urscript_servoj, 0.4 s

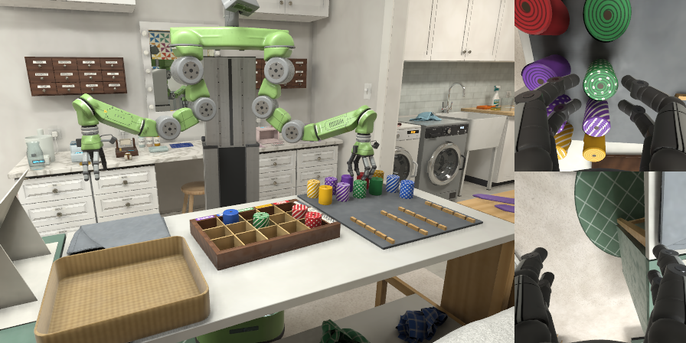R joints 74 -20 74 61 112 157 38, 178 -558 177, 0 0 -100, 100 1 0, 126, tips 18 -74 147, 18 74 147, -18 74 147, -18 -74 147. L joints 59 -23 63 71 123 143 -100, 258 527 110, 0 0 -100, 96 26 0, 51, tips 18 33 146, 18 -34 146, -18 -34 146, -18 33 146. Torso joints 764. Base. Camera 1569 -197 535, -94 19 -27, 20 98 -1
servoj([1.2835, -0.3548, 1.2915, 1.0726, 1.9511, 2.7376, 0.6579]) # right
rq_move(0) # right
set_thumb([0.018, -0.074, 0.147]) # right
set_index([0.018, 0.074, 0.147]) # right
set_middle([-0.018, 0.074, 0.147]) # right
set_ring([-0.018, -0.074, 0.147]) # right
servoj([1.0315, -0.3947, 1.0921, 1.2342, 2.1485, 2.4932, -1.7490]) # left
rq_move(152) # left
set_thumb([0.018, 0.033, 0.146]) # left
set_index([0.018, -0.034, 0.146]) # left
set_middle([-0.018, -0.034, 0.146]) # left
set_ring([-0.018, 0.033, 0.146]) # left
set_torso([0.764])
set_base([0.000, 0.000, 0.0000])

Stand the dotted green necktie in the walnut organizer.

servoj([1.0311, -0.3879, 1.0731, 1.2385, 2.1608, 2.4771, -1.7363]) # left
rq_move(151) # left
set_thumb([0.018, 0.034, 0.146]) # left
set_ring([-0.018, 0.034, 0.146]) # left
set_base([0.000, 0.000, -0.0001])
